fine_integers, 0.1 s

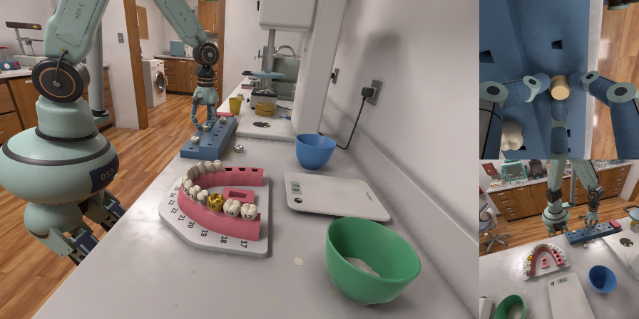R 347 180 43, 1 0 -100, -82 57 -1, 22, tips 0 -19 146, 16 9 147, -16 10 147. Base. Camera 557 -659 326, -8 90 -43, 99 12 7
34730,18034,4331,-14483,27817,-101,2197,0,-1920,14649,1631,919,14686,-1649,950,14679,0,0,0

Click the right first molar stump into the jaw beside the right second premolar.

34746,18054,4292,-14479,27807,-101,1978,0,-1677,14652,1396,773,14692,-1415,805,14685,0,-1,0
